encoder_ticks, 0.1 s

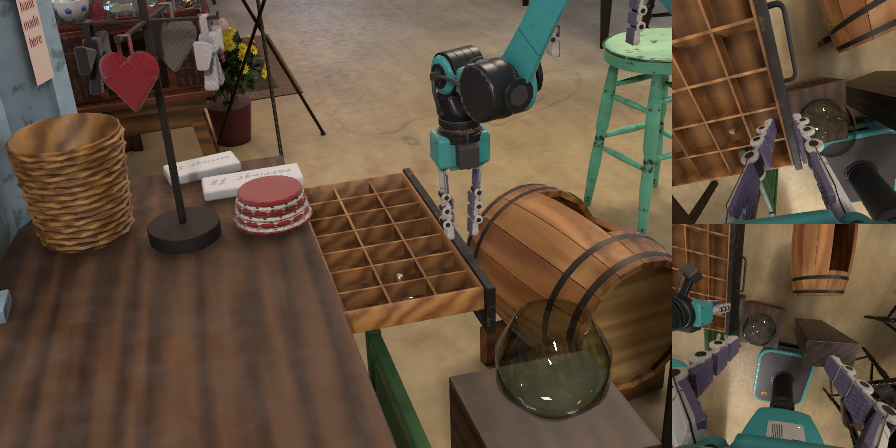R joints -28 41 109 0 90 28, 601 121 883, 0 0 -100, 0 -100 0, 116. L joints 15 60 147 0 90 -16, 596 337 626, 0 1 -100, -1 -100 -1, 26. Torso joints 36. Camera -592 728 1285, 88 -14 -46, -20 -98 -9
1733,2516,3292,2047,3072,2363,116,2224,2731,3721,2044,3069,1867,26,36

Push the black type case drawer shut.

1733,2516,3291,2047,3071,2363,116,2172,2765,3741,2048,3070,1919,26,36
